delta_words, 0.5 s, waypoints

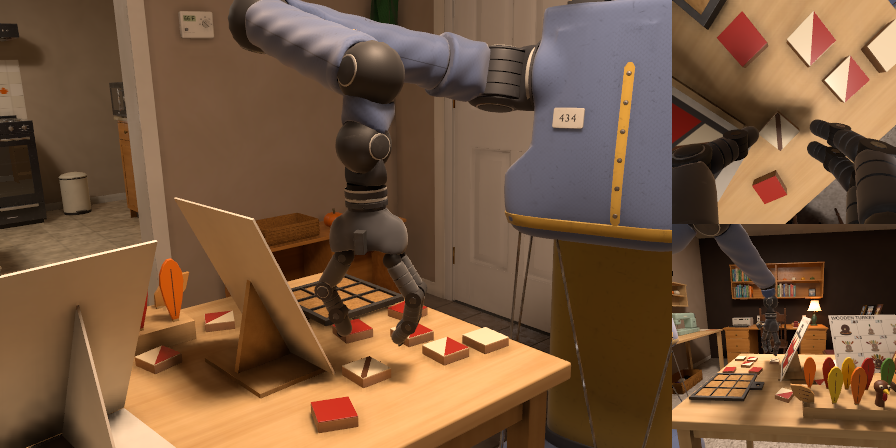R 38 360 855, 2 100 0, 96 -2 -29, 63, tips 0 -44 176, 15 42 178, -15 42 178. Camera 435, -1 23 97, 100 4 0

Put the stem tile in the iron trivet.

R left 10 down 8 near 14 cw 37 open 1t500500500i500500500m500500500
